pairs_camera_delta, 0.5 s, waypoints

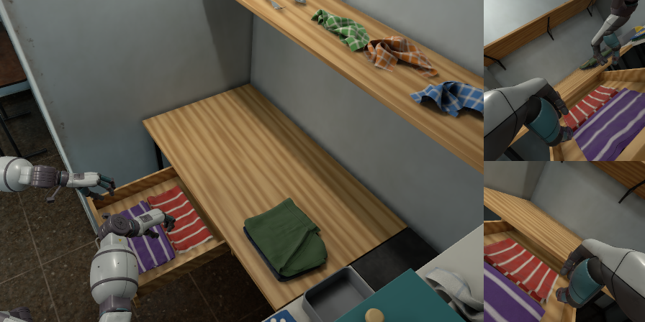R -317 273 1560, 18 56 81, 75 -61 25, 30, tips 21 33 153, 30 83 154, 6 83 155. L -578 141 1686, 40 54 74, -87 48 12, 30, tips 22 -33 153, 29 -82 155, 6 -83 154. Base. Camera 2212, 2 -70 -71

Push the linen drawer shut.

R: position x=+0 y=+0 z=+0 rotation rx=-0.1 ry=+0.1 rz=+0.0 grip=-1 thumb thumb_x=+0 thumb_y=+1 thumb_z=+0 index index_x=+0 index_y=+0 index_z=+0 middle middle_x=+0 middle_y=-1 middle_z=+0 | L: position x=-79 y=+73 z=-13 rotation rx=+2.1 ry=+10.0 rz=-2.3 grip=+1 thumb thumb_x=+0 thumb_y=+0 thumb_z=+0 index index_x=+0 index_y=+1 index_z=+0 middle middle_x=+0 middle_y=+0 middle_z=+0 | base forward=+0 left=+0 turn_left=+0.0
